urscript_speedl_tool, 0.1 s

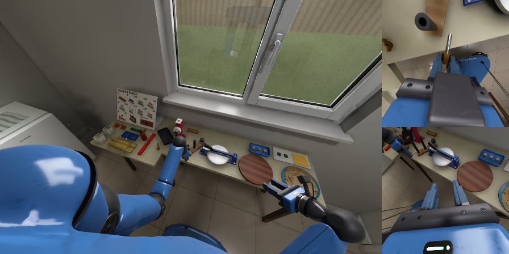R 348 579 206, -29 65 71, 92 0 38, 36. L -39 791 461, 12 98 13, 71 1 -70, 20. Base. Camera 858, 0 72 69, 100 0 0

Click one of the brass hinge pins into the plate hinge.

speedl(in_tool([0.000, 0.000, 0.000, 0.00, 0.00, 0.00]), a=5) # right
rq_move(156) # right
speedl(in_tool([0.137, 0.174, 0.024, 0.16, -0.01, -0.93]), a=5) # left
rq_move(254) # left
set_base([0.000, 0.000, 0.00])
